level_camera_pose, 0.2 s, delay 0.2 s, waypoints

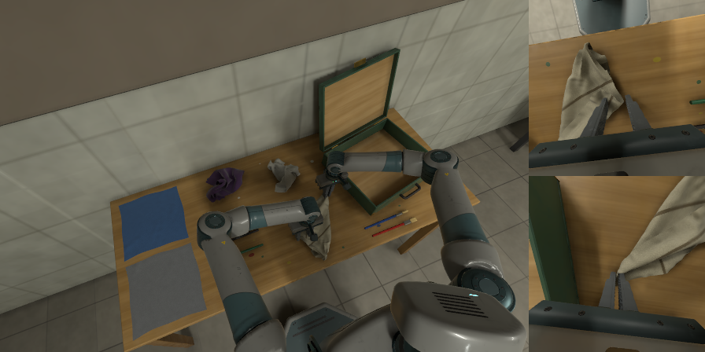R 245 1153 632, 0 100 0, -93 0 -36, 8. L 121 1148 431, 1 100 0, -93 1 -36, 41. Base. Camera 1168, -3 84 54, 100 4 0
R561788408500600500407500464008 L530787358501600500407501464041 B500500500

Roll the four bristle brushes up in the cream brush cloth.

R561788408500600501407500464006 L530788358500600501407500464041
